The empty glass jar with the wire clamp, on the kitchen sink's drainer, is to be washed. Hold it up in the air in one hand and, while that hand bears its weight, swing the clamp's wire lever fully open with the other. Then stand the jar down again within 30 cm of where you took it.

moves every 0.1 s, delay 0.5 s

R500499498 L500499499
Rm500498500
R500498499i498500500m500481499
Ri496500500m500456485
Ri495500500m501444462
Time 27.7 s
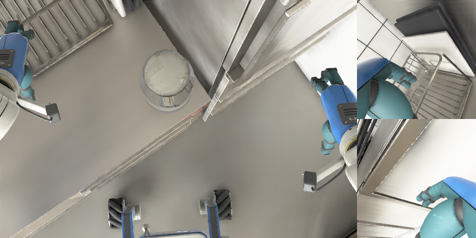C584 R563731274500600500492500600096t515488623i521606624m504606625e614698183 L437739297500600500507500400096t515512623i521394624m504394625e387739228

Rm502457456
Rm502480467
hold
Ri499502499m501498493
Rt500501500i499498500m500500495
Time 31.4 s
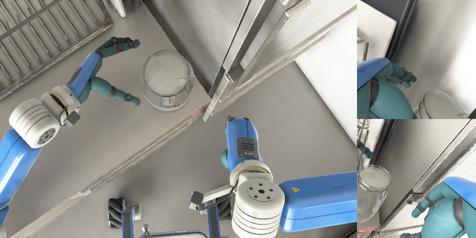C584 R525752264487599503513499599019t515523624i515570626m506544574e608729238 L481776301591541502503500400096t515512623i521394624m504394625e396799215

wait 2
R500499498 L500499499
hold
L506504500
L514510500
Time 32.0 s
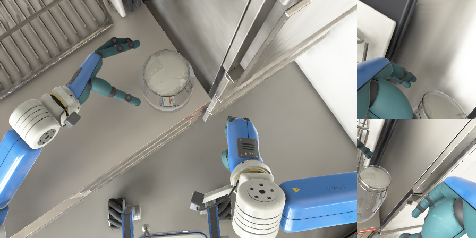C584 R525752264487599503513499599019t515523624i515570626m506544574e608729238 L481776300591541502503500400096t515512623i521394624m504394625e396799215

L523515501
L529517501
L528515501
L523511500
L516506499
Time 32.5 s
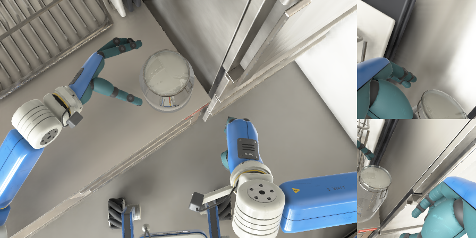C584 R525752264487599503513499599019t515523624i515570626m506544574e608729238 L485779301591541502502500400096t515512623i521394624m504394625e398800215

L510503499
L504501499
hold
hold
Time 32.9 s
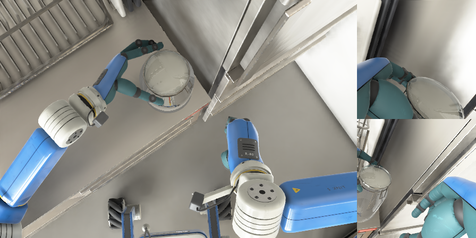C584 R525752264487599503513499599019t515523624i515570626m506544574e608729238 L496785301591541502502500400096t515512623i521394624m504394625e405804217

hold
Lm500505500
hold
Lm500505500
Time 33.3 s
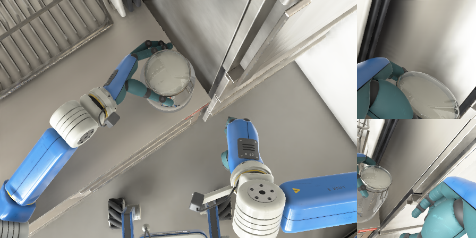C584 R525752264487599503513499599019t515523624i515570626m506544574e608729238 L498786301591541502503500400096t515512623i521394624m504394625e407805218

Lm500505500
Lt500499500m500501500
Lt500485504i500510503m500505501
Lt500468505i499521505m500510501
Lt501455502i499529504m500516500
Lm500517500
hold
Lm500518499
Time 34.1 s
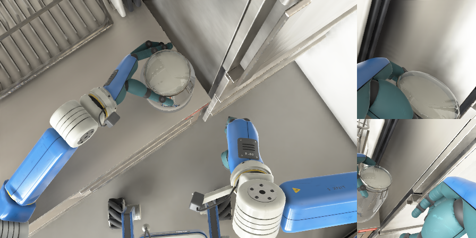C584 R525752264487599503513499599019t515523624i515570626m506544574e608729238 L498786302591541502503500400096t515512623i521394624m504399625e407805218

hold
hold
hold
hold
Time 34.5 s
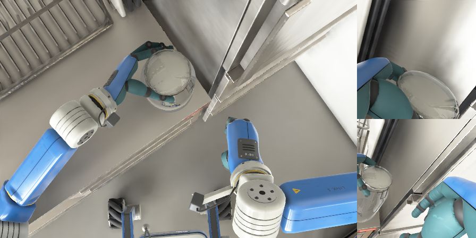C584 R525752264487599503513499599019t515523624i515570626m506544574e608729238 L498786301591541502503500400090t516505625i521401626m504400625e407805218

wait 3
R497500501 L500497500
R492503505e496494502 L500492500
R486506509500501501500e491492505 L497483498500499499500
R480508513500502502500 L493473495501496499500
R475510514500502502500 L486465490501493500500
R473512516500502501500 L476462484501490500500
R473512517500502501500 L467465479500489500500t506461501i500520503m500518500
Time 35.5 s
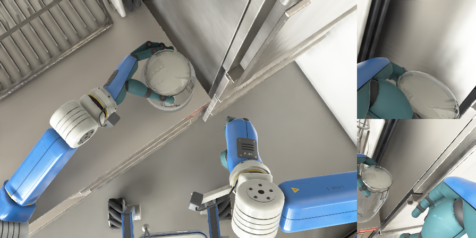C584 R524753265487599502513499599019t515523624i515570626m506544574e607728238 L498785302591541502503500400090t514505625i521401626m504400625e407805218

R473512516501502501500 L461473476500488500500
R475511515501502502500 L461480476500488500500
R479510513 L466486479500490500500
R484508510500501501500 L474490483500493500500
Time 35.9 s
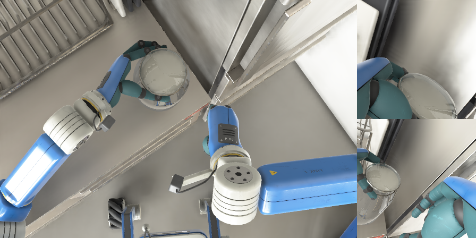C584 R514757272485599502516500599019t515523624i515570626m506544574e599729245 L492773299591541511512500401088t512504625i520403626m504400625e404802218

R489505507 L483494489500495500500
R494502504501501501500 L491496493t506461501m500516500
L497496496
hold
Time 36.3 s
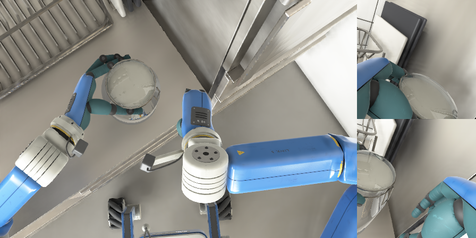C584 R503763280484599503519501598019t515523624i515570626m506544574e589732252 L474765290587540527530500405089t513505625i521401626m504401626e395802211

hold
hold
hold
hold
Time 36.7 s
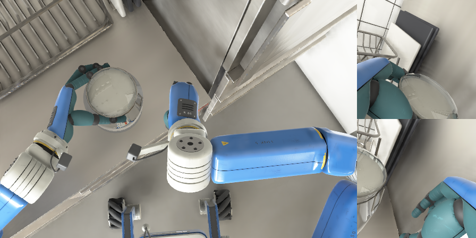C584 R500765282483598503520500598019t515523624i515570626m506544574e586734254 L470764288586540530533500406089t514505625i521401626m504401626e393802207

R501498498
R502498498
Lt506461501
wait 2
R487502500
R475505502500501500500
